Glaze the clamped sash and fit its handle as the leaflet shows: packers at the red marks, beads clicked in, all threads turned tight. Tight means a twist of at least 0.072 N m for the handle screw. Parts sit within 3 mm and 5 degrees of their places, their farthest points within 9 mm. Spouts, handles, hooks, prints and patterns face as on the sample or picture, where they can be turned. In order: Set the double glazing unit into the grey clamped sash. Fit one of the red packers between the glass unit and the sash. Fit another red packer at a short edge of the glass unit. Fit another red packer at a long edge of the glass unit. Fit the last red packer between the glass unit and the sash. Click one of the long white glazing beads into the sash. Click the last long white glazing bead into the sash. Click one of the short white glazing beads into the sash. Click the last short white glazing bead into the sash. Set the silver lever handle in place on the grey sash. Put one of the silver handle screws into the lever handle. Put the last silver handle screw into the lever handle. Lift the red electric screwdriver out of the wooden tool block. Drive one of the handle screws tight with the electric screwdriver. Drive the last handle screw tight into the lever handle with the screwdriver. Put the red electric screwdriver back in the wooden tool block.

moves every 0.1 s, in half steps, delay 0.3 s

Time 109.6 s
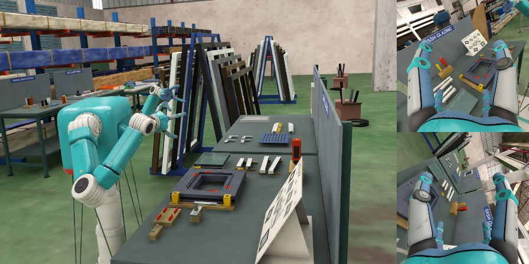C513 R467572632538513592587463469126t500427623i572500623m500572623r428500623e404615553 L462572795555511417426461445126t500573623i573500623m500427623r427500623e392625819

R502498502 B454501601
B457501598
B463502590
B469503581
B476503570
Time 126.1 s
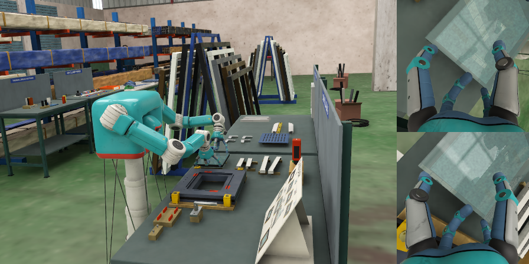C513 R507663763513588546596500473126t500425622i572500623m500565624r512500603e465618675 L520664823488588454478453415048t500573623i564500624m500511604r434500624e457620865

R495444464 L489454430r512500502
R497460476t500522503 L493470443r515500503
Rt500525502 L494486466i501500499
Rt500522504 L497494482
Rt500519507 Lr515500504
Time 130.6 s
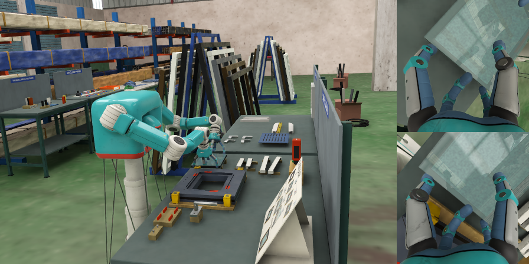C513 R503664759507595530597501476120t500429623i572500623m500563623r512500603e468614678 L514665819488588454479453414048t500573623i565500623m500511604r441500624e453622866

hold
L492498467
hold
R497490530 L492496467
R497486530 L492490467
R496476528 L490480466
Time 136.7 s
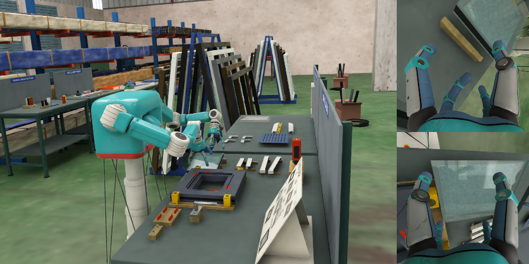C513 R496654761510592537585473544126t500427623i572500623m500573623r428500623e471608671 L514658827487587452477450416048t500573623i565500624m500511604r442500625e452618869

R498526501
R498520501
R499514504
R501506510
R503498516498500501500
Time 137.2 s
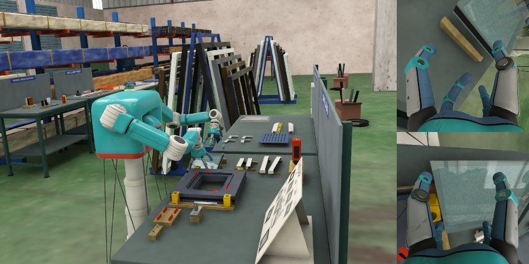C513 R496662761510592537585473544126t500427623i572500623m500573623r428500623e469612672 L514658827487587452477450416048t500573623i565500624m500511604r442500625e452618869

R503490518496500501500t500501501
R505484524496500501500t500503501
R507484523494500502500t500503502r502500502
R506484519494500502500t500501500r501500501
R505484517494500500500t500499500
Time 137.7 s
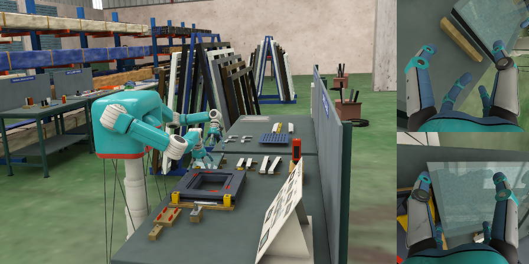C513 R496664764510593536586474545126t500427623i572500623m500573623r426500623e469612676 L514658827487587452477450416048t500573623i565500624m500511604r442500625e452618869

R504486522496500499500t500499499
R505488524496500501500t500499499r501500499
R504492522r499500498
R503496518498500501500r498500498
Rr498500498
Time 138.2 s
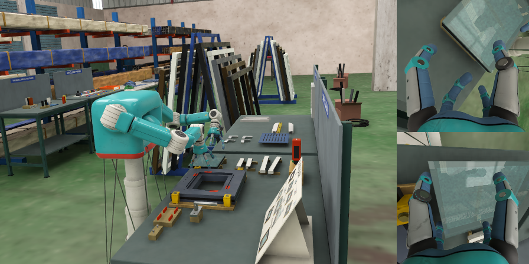C513 R498661769509595531586477546126t500427623i572500623m500573623r427500623e470608684 L514658827487587452477450416048t500573623i565500624m500511604r442500625e452618869

Rt500501501r500500501
Rr501500501
hold
R498496501
R498494499r501500501 L499498490
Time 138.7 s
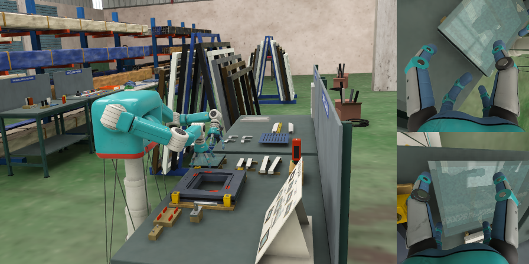C513 R499660772508595530586478546126t500427623i572500623m500573623r425500622e470607689 L514658827487587452477450416048t500573623i565500624m500511604r442500625e452618869

R499488496 L499496482500502500500
R498478492 L498496478
R497468490e512482486 L496496480500502500500
R496460487499494498500 L496498487
R496460480499486496500 L498498492
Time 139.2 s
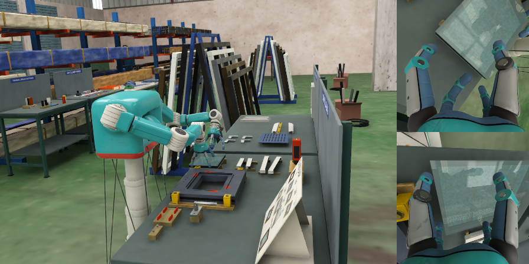C513 R499659772508595530586478546126t500428623i572500623m500573623r427500623e470606688 L514658825486587452477450417048t500573623i565500624m500511604r442500625e453618869

R499468475498470492500
R503478470496456487500
R506490465497442482500
R506500463496436480500
R506502465496438480500
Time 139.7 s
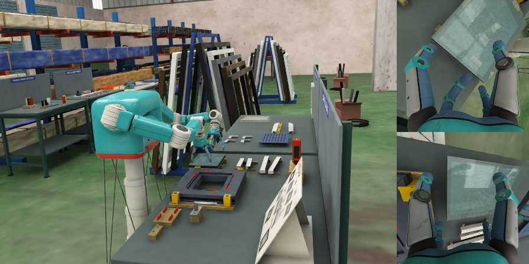C513 R499650766508595530577475559126t500428623i572500623m500573623r427500623e473602682 L514658822486587452476450417048t500573623i565500624m500511604r442500625e453619868

R503502470495446485500
R502500479497462489500
R500500487498478492500
R499498496499488496500
R499498498
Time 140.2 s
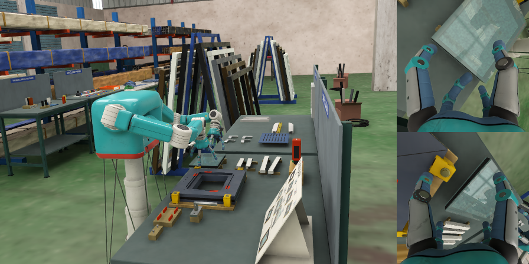C513 R500650757508595531532468589126t500428623i572500623m500573623r427500623e475599673 L514658822486587452476450417048t500573623i565500624m500511604r442500625e453619868

R499498498500498500500
hold
hold
hold
Rt500503499i498500499r502500499
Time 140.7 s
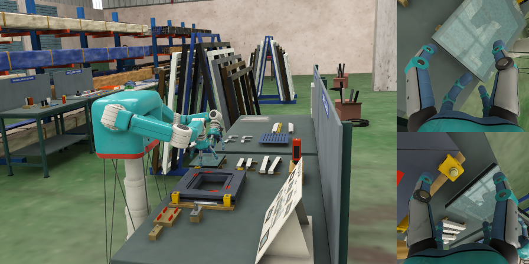C513 R500651756508595531523468592126t500428623i572500623m500573623r427500623e475598671 L514658822486587452476450417048t500573623i565500624m500511604r442500625e453619868

Rt500518504
Rt500534506i498500499r502500499
Rt500534504i495500500r505500500
Rt500536499i493500501r507500501
Rt500535493r508500501
Rt500533489i496500500r508500500
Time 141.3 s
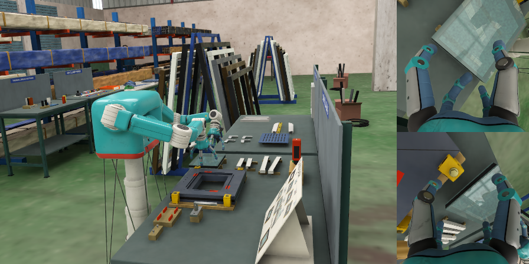C513 R500651756508595531523468592109t500450628i570500623m500573623r430500623e475598671 L514658822486587452476450417048t500573623i565500624m500511604r442500625e453619868

Rt500531484r507500500
Rt500526483r506500499
hold
Rr502500500
hold
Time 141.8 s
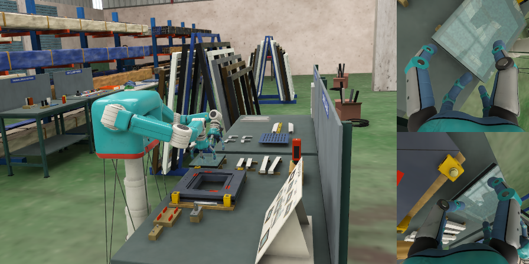C513 R500651756508595531523468592058t500501616i563500623m500573623r441500623e475598671 L514658822486587452476450417048t500573623i565500624m500511604r442500625e453619868

hold
R499502502 L498500501
R499510502 L499504498
R499522502 L499510496
R499530502 L498512494
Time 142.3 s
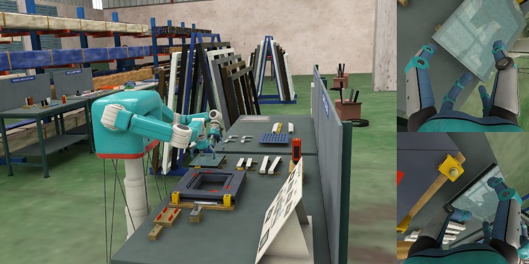C513 R500651756508595531523468592046t500513606i562500623m500573623r444500623e475598671 L514658822486587452476450417048t500573623i565500624m500511604r442500625e453619868

R499536504500502500500 L498516494500502500500
R500536506 L498520494
R500530506 L498518494
R502520506 L496516495
R500512506 L496510495
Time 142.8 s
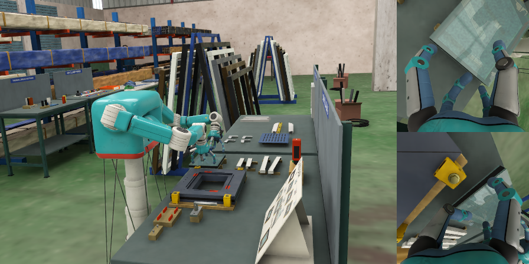C513 R501657757508595531524468592046t500513606i562500623m500573623r444500623e474602672 L514661821485587452476450417048t500573623i565500624m500511604r442500625e453620867

R501506510 L496506493
R501502510 L497502489
R502498512 L495500485i499500499
R501496516 L494500481
R501496523 L491498478i497500500
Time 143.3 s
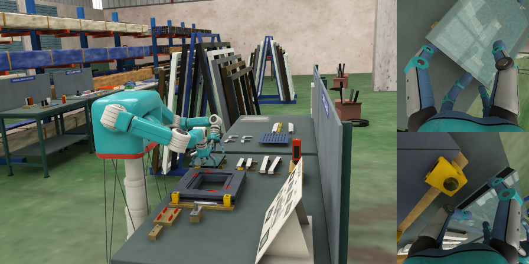C513 R501663759508595530525469592046t500513606i562500623m500573623r444500623e473605675 L513666820486587452476450417048t500573623i565500623m500511604r442500625e453622866

R502496527i500500501 L490498474i496500500
R500496529r500500501 L491498471i495500502
R498496530i498500502 L490498467i493500503
R498496530i497500502r498500501 Li492500504
Ri495500502r498500502 Li492500504
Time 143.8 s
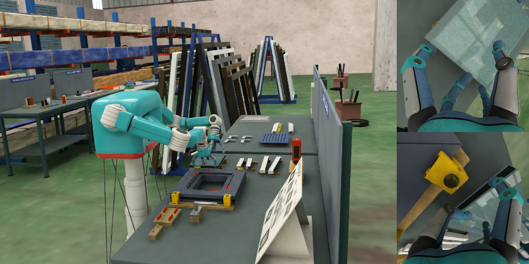C513 R502664759508596528525471592046t500513606i564500622m500573623r445500623e473604677 L513666819486588454477453415048t500573623i566500622m500511604r442500624e453622866

hold
R497494532
L488500466
hold
R499492532 L488498466
R499490532 L488496466
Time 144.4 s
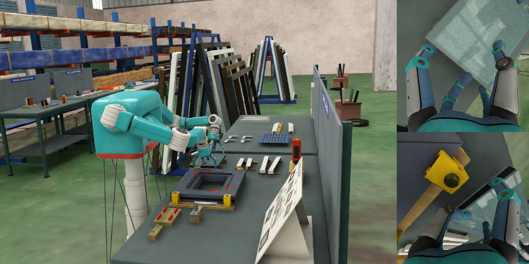C513 R502664759508596527525472593046t500513606i563500624m500573623r443500624e473604678 L514665819488588455477453415048t500573623i565500624m500511604r442500624e452622866

R497486532 L488492466
R497482532 L488490466
R497476532 L488488466e506512486
R497474532 L488486466
R497474532 L488486466
L488486468
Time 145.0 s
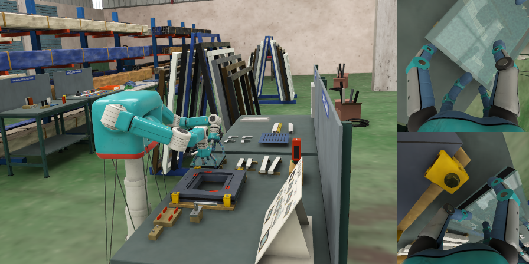C513 R502664759507596526525473593046t500513606i563500624m500573623r443500624e473604678 L514665819487589455477453414048t500573623i565500624m500511604r442500624e453622866

hold
R497480532
hold
R497480532
hold
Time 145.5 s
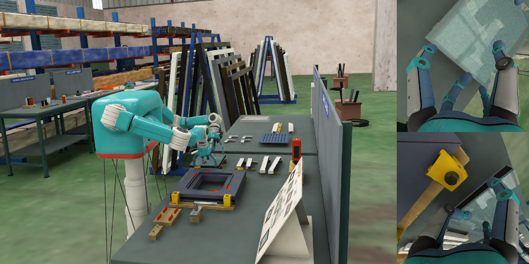C513 R502662759507596526525473593046t500513606i562500624m500573623r442500625e473603678 L513663819487588455478453414048t500573623i565500624m500511604r441500624e453622866

R497482530 L491496469
R496482528 L489496472
R494486523 L491498478
R494488516 L493502483
R495490510 L495504491
R495490504i503500497r501500497 L497504497i500500498
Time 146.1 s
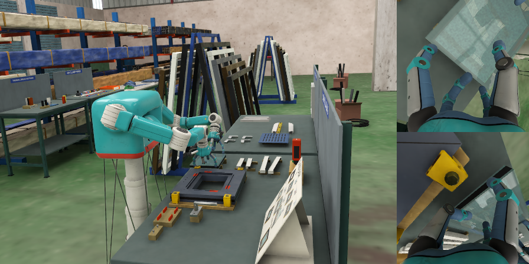C513 R502662759508596527525472593046t500513606i562500624m500573623r442500625e473603677 L514663819487588455477453415048t500573623i565500624m500511604r441500624e453622866

R493486498i505500496r498500497 L497498503498504501500i504500496
R494482493504502499500i507500495r497500496 L498490507499500502500i507500495
R497478497506516505500i503500499r500500498e504494486 L499478502503484510500i504500497
R498474507509530510500i499500501r502500500 L496472493507470515500i500500501
R500480508507524508500r503500502 L496480493507476510500i497500502
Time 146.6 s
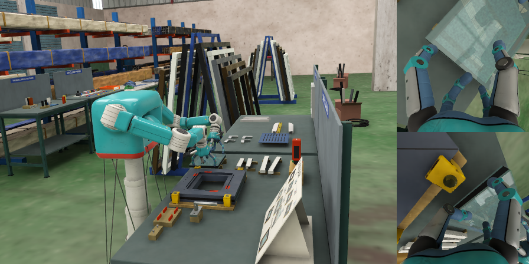C513 R501661758508595530525468592046t500513606i563500622m500573623r442500622e473604675 L514664820486587453476451416048t500573623i565500622m500511604r442500624e453622866

Ri497500502
R498498501
Li498500501
R499496502501506502500 L497494497501494502500
R500492508504516505500 L496492493504486507500
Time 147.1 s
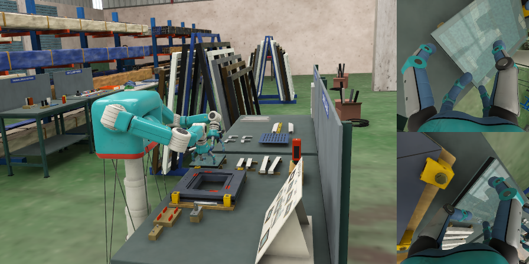C513 R501657759508594533540466585046t500513606i563500623m500573623r443500623e473603673 L513660819487588454493453412048t500573623i566500622m500511604r442500625e453621867

R500486515507530510500 L493486485506472513500
R501482523511542516500 L493480477510458518500
R500482527513550517500 L492478473511450522500
R500482527513554517500 L489478472511446524500
R499482523511546516500 L491480476510454520500
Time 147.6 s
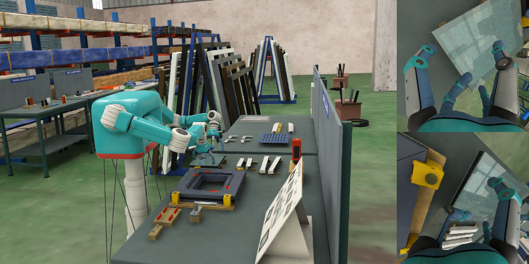C513 R501656761508593536555466576046t500513606i563500623m500573623r443500623e473604674 L513658817488589455510456411048t500573623i564500623m500511604r442500625e453621867

R499486517507532510500 L493486483507468515500e507508489
R500492508506518505500 L498492492503482510500
R499496504503508503500 L499494496501492504500
hold
L498496499500500500500
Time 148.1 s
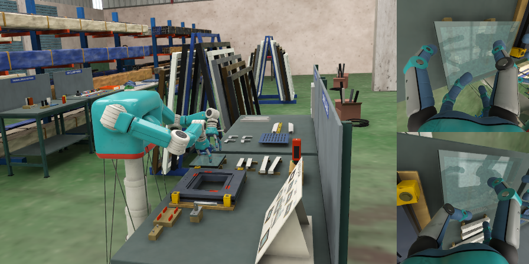C513 R501652767511591541584469546046t500513606i563500623m500573623r443500623e471607678 L511654811489590459550469419048t500573623i564500623m500511604r442500625e455622865

L498498501
hold
Lt500498500i497500500m500497502r501500499
Lt500492500i501500500m500460521r492500499
Lt500501500i507500501m500425522r487500499
Lt500500501i507500501m500424516r488500500
Lt500504500i507500500m500446502r490500499
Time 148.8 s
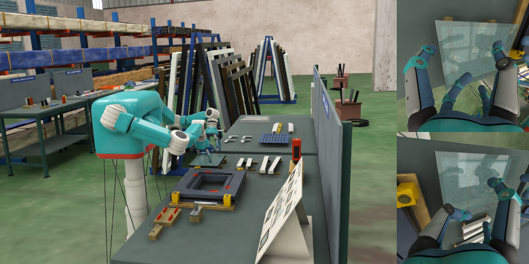C513 R502652768511590542585470544046t500513606i563500623m500573623r443500623e471608678 L511654810489591459552470420048t500572623i563500623m500510605r443500624e455622865

Lm500472495
Lt500502499
hold
Lm500498499
Rt500498502i494500501m500496501r505500501
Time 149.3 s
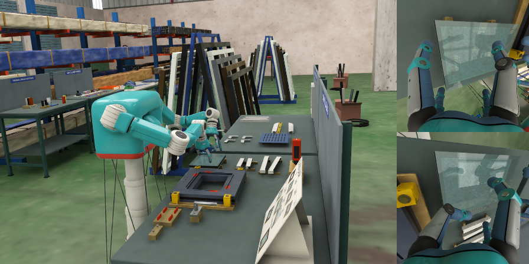C513 R502652768511590542585470544046t500513606i563500623m500573623r443500623e471608678 L511654810489591459552470420126t500572624i572500623m500431625r427500623e455622865

Rt500472514i483500500m500473500r511500500
Rt500441518i493500500m500482500r502500500
Rt500434514i505500499m500496499r490500500
Rt500448507i519500500m500517499r479500500
Rt500465499i519500499m500518499r480500499
Rt500480498i512500499m500512499r488500499
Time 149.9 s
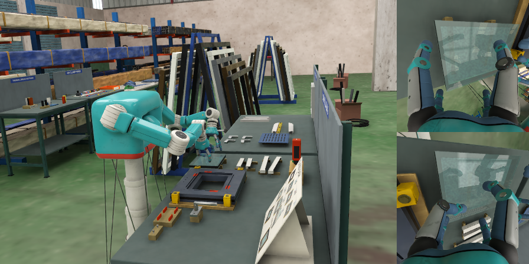C513 R502652768511590542585470544051t500490619i552500624m500555624r450500623e471608678 L511654810489591459552470420126t500573623i573500623m500427624r427500623e455622865

hold
Rt500494498
Rt500496499i501500500
Rt500498499
R498498501500502500500
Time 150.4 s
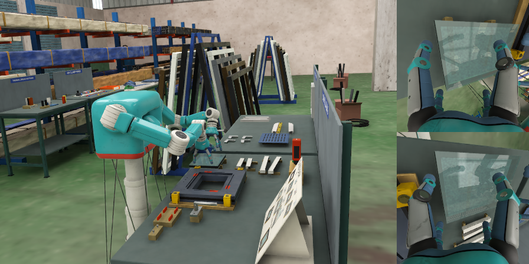C513 R502652768511590542585470544126t500430624i572500623m500573623r427500623e471608678 L511654810489591459552470420126t500573623i573500623m500427623r427500623e455622865

R499502502 L498502499
R497508503 L497508497
R497514503 L497514497
R497518505 L496516495
R499518504 L496518495500502500500
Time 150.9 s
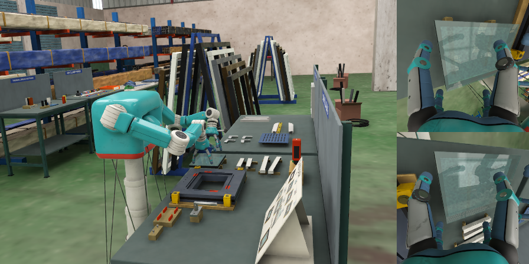C513 R502652768511590542585470543126t500427623i573500623m500573623r427500623e471608678 L511654810489591459552470420126t500573623i573500623m500427623r427500623e455622865

R500516506 L496518495
R500512506 L498514492
R500508508 L497508490
R501502510 L497502490
R502498512 L495498491
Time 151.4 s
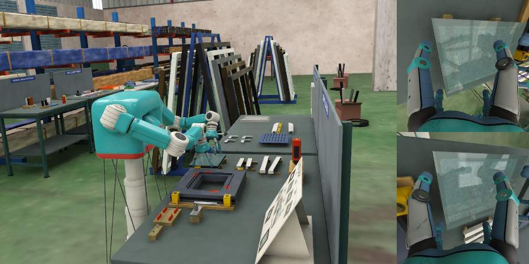C513 R501657769511590542585470543126t500427623i573500623m500573623r427500623e470610680 L510659809488591459551470419126t500573623i573500623m500427623r427500623e454624864

R502498512 L495498489
R502496514 L494498487
R500496515t500502501 L495496485
R500496515t500504502r503500502 L495496485i496500501m500504501
R500494515504500499500r504500502 L493496485i495500502
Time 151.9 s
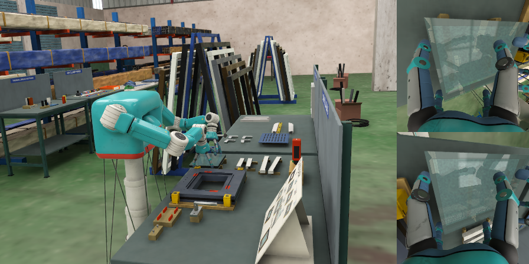C513 R502659771511591541585470543126t500426622i573500623m500573623r426500622e469610683 L510660807489591459551470419126t500573623i574500623m500426623r427500623e454625863

Rt500506503r506500503 L493496485i494500502m500506502
Rt500507503 Li493500503m500507502
Rt500508503r507500502 Li492500504m500508503
Rt500509504r507500503 Li491500504m500509503
Rt500510504r508500503 Li490500504m500509504
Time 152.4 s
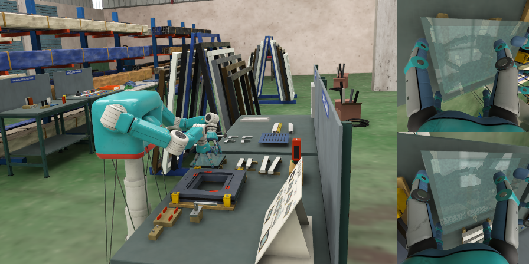C513 R503659772511591539586471543126t500424622i573500623m500573623r425500622e469609684 L510661806489591461551472419126t500573623i577500621m500424621r427500623e455625863

Rt500510504 Li489500504m500510504
R498490515t500511504r509500503 L493492485i488500504
R498488515r509500504 L493488485i488500505m500511505
R496482516t500512504r509500504 L495484485i487500505m500512505
R496480516t500513504r510500504 L495482485i486500505
R496478516t500513504 L493482485i486500505m500513505
Rt500513504r511500503 Li485500505
Rt500514504r511500503 L493486483i485500506m500514505
Rr511500503 Li484500506
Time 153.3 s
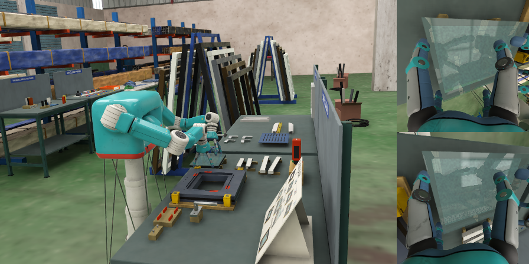C513 R503658772510591539585472543126t500424622i573500623m500573623r425500622e469609684 L510660807489591461552472419126t500573623i576500622m500424622r427500623e455625863

Rt500515505r512500504 Li483500506m500515505
hold
R497482518t500516505 Li482500506m500516505
R498482520r513500505 L492490481
R500480521 L492486480i481500505m500517505
R501476523t500517505 L491484478
R499470523r514500505 L493480475i480500506m500518505
